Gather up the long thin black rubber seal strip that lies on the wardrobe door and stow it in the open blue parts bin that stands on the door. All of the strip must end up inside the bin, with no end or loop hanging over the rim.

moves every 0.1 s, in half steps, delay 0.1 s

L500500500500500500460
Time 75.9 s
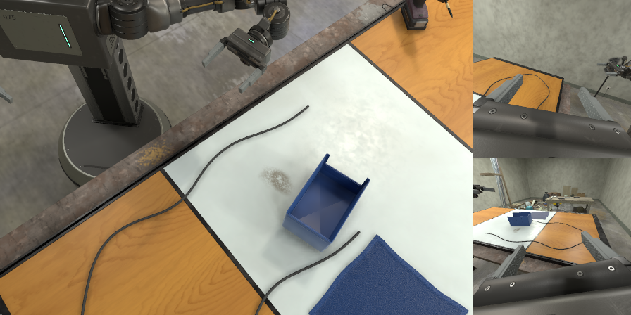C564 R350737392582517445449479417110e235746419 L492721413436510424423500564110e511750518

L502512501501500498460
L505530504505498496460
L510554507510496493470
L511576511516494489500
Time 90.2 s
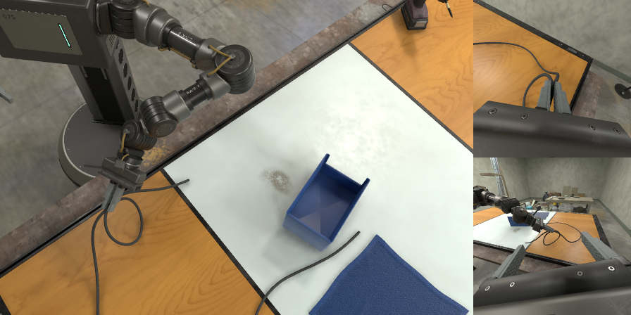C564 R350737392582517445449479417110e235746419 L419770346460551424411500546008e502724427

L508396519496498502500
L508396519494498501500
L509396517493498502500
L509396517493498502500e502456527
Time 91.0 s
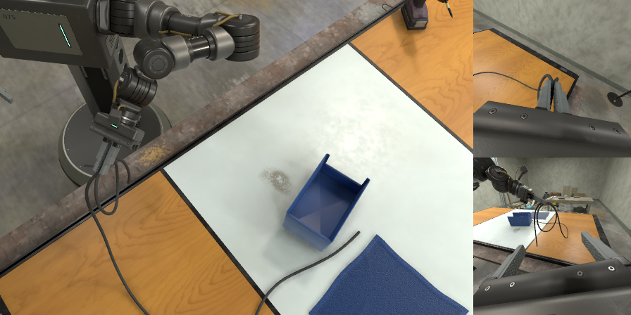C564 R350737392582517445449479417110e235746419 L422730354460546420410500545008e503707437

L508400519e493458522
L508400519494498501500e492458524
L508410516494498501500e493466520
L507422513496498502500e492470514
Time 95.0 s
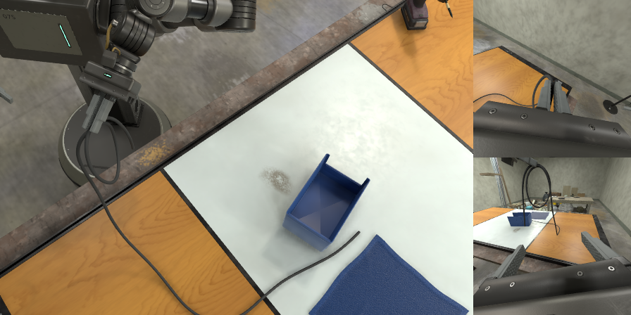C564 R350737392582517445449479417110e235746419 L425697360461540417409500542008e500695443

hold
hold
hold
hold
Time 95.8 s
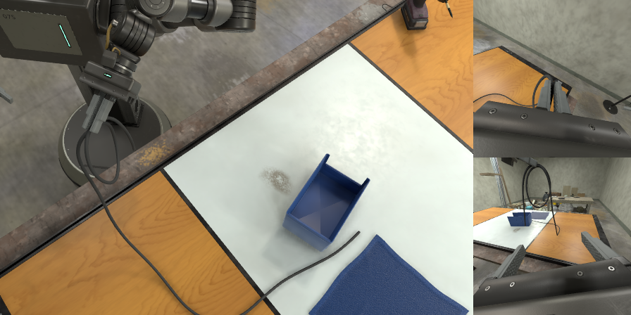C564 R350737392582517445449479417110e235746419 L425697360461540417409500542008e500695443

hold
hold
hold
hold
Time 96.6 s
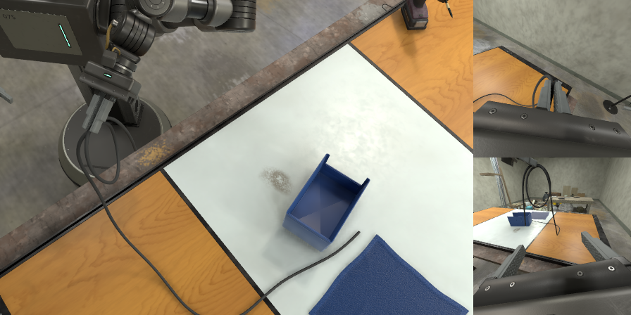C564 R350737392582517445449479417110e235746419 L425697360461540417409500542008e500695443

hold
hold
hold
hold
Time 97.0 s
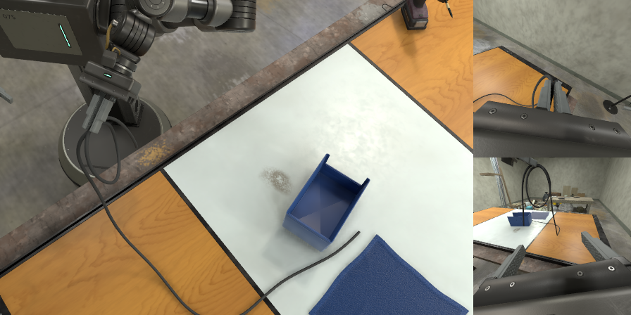C564 R350737392582517445449479417110e235746419 L425697360461540417409500542008e500695443

hold
hold
hold
hold
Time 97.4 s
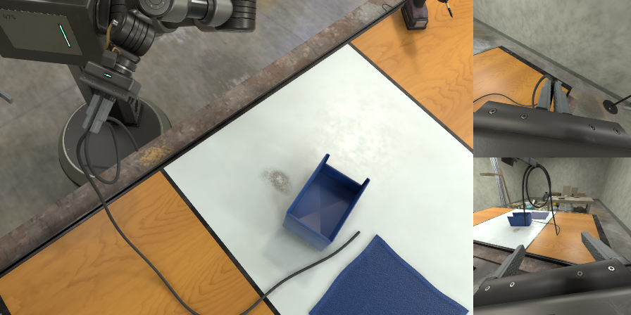C564 R350737392582517445449479417110e235746419 L425697360461540417409500542008e500695443

hold
hold
hold
hold
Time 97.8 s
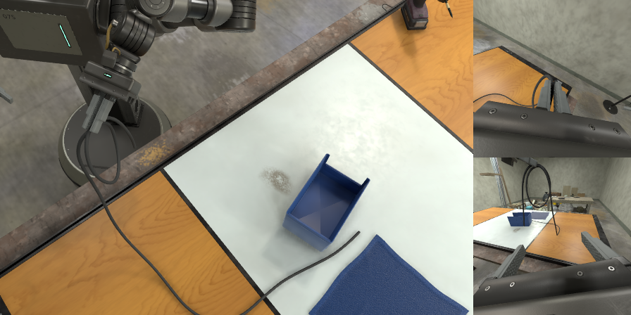C564 R350737392582517445449479417110e235746419 L425697360461540417409500542008e500695443

hold
hold
hold
hold
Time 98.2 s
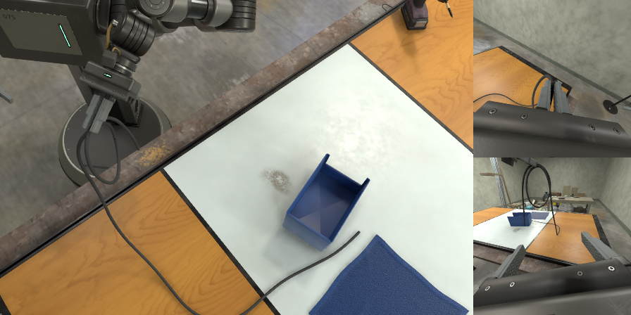C564 R350737392582517445449479417110e235746419 L425697360461540417409500542008e500695443

hold
hold
hold
hold
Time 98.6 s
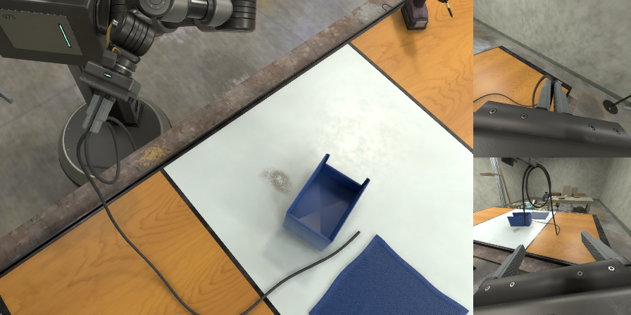C564 R350737392582517445449479417110e235746419 L425697360461540417409500542008e500695443

hold
hold
hold
hold
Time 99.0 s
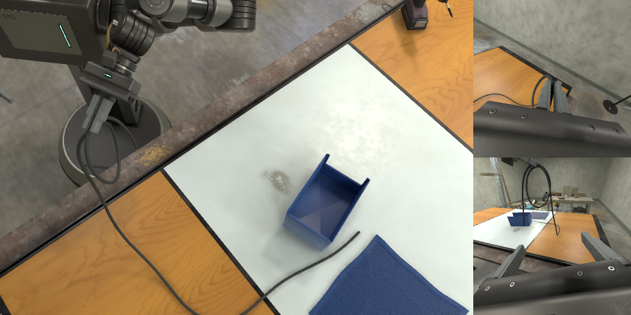C564 R350737392582517445449479417110e235746419 L425697360461540417409500542008e500695443

hold
hold
hold
hold
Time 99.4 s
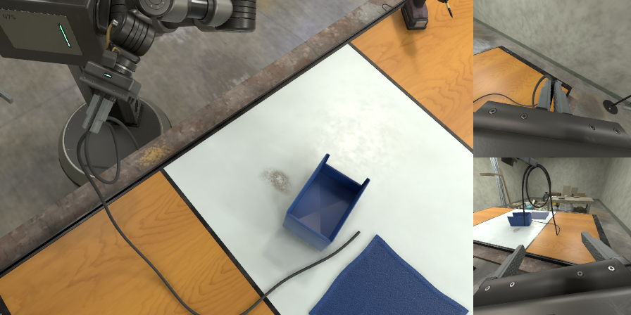C564 R350737392582517445449479417110e235746419 L425697360461540417409500542008e500695443

hold
hold
hold
hold
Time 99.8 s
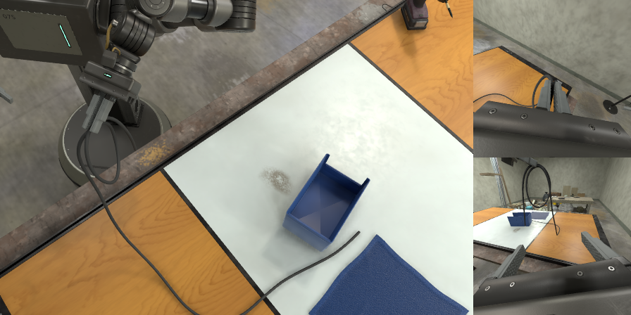C564 R350737392582517445449479417110e235746419 L425697360461540417409500542008e500695443

hold
hold
hold
hold
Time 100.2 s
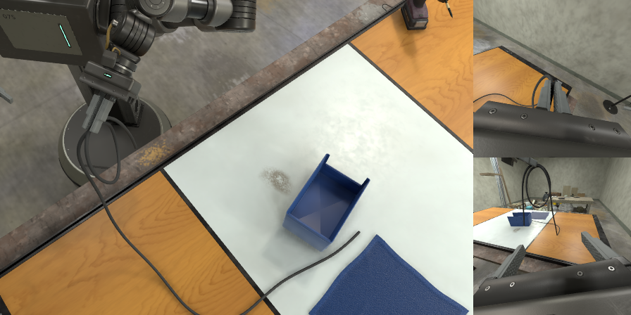C564 R350737392582517445449479417110e235746419 L425697360461540417409500542008e500695443

hold
hold
hold
hold
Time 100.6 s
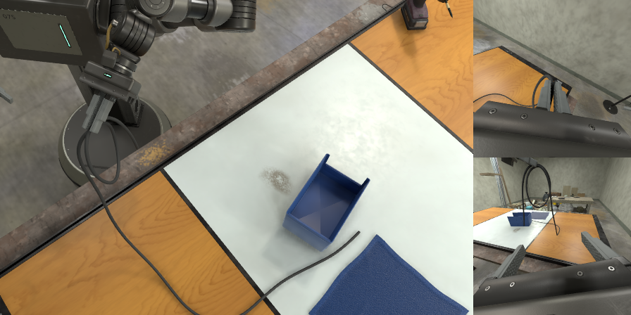C564 R350737392582517445449479417110e235746419 L425697360461540417409500542008e500695443

hold
hold
hold
hold
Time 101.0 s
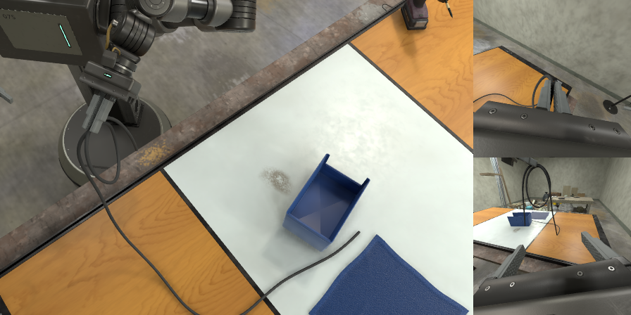C564 R350737392582517445449479417110e235746419 L425697360461540417409500542008e500695443

hold
L517516491500494500500
L537534478504488498500
L551550469505484496500
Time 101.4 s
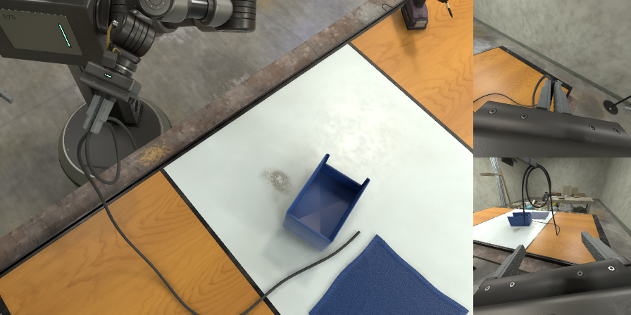C564 R350737392582517445449479417110e235746419 L429700358465542416408500539008e501697443

L561558463507482498500
L566566463506478499500
L570568461504476498500e514530498
L570570461501476498500e513530500
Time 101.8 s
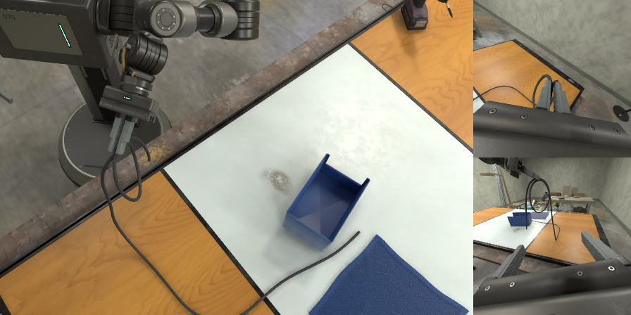C564 R350737392582517445449479417110e235746419 L440712351476546414404500527008e504704442

L569572459501476498500
L569572459503476500500
L569574459503474500500
L562574459501474498500
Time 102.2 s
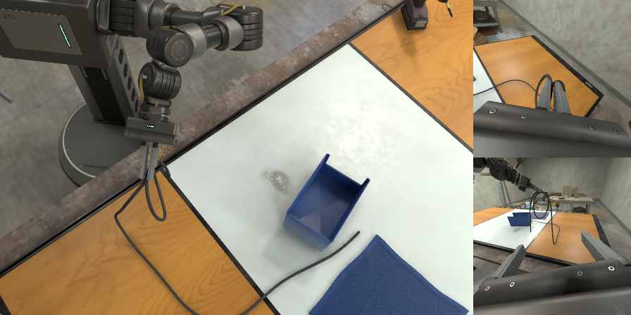C564 R350737392582517445449479417110e235746419 L455727342491548413401500510008e506711441

L553578460501474498500
L536582460503472500500
L516586459503472500500e474500452
L499590459503470500500e459492436
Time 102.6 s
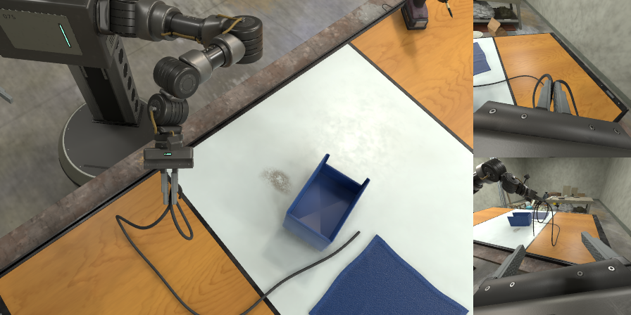C564 R350737392582517445449479417110e235746419 L465747332510550414401500488008e504714433

L489594459503468500500e444492422
L483596459502468501500e431498412
L480596460502470501500
L478598463503470500500
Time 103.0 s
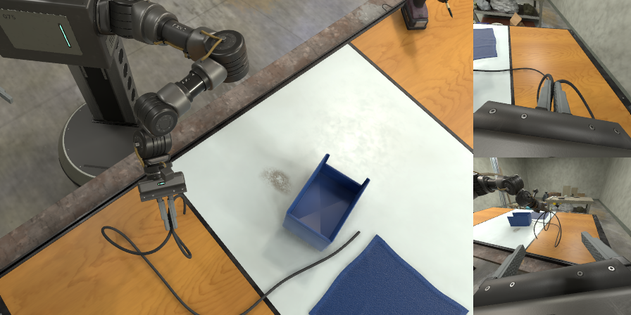C564 R350737392582517445449479417110e235746419 L462767323528552419406500467008e490714416

L475596463503472500500
L470596467504474501500
L466594472503478502500
L463592476503480502500e415546443
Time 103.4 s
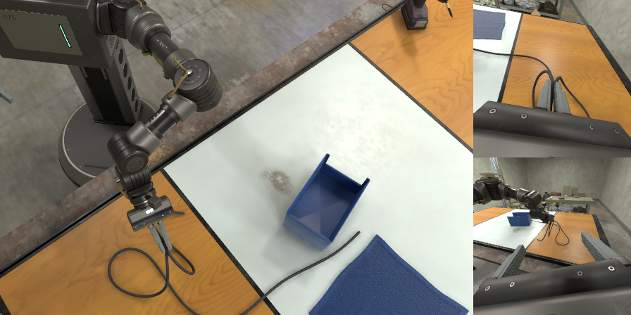C564 R350737392582517445449479417110e235746419 L457785317541554427413500451008e472722399

L463588479503484502500e421548452
L468584483504488501500e431550462
L476576489504492501500
L485562493502496501500
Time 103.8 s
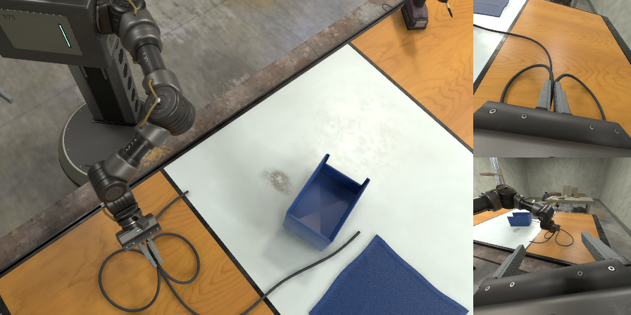C564 R350737392582517445449479417110e235746419 L450804312548557433418501442008e458732390

L494552498
L499540502
L499528502500498500540
L497514500500498500540
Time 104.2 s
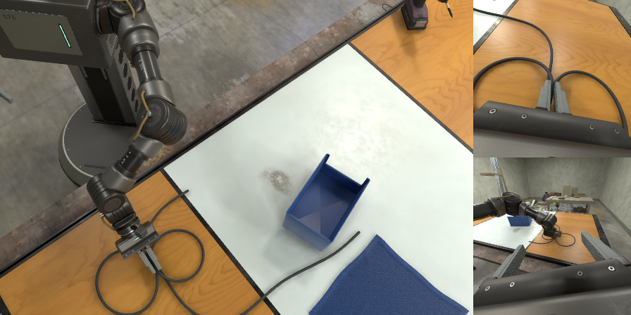C564 R350737392582517445449479417110e235746419 L449814312548558434419500441008e455738389

L498506499500500500540
L500500500498500499540
L502498501500500500540
L500498500500500500528
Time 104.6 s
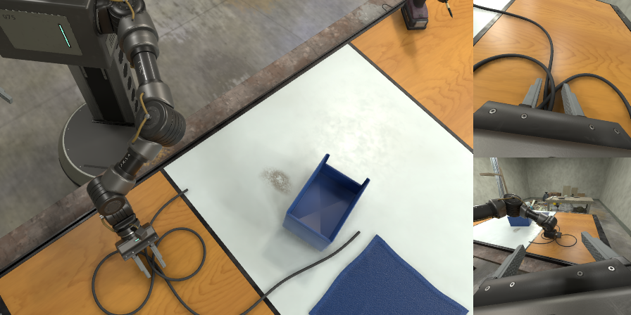C564 R350737392582517445449479417110e235746419 L449816312549558434419501441061e455739389

hold
hold
hold
hold
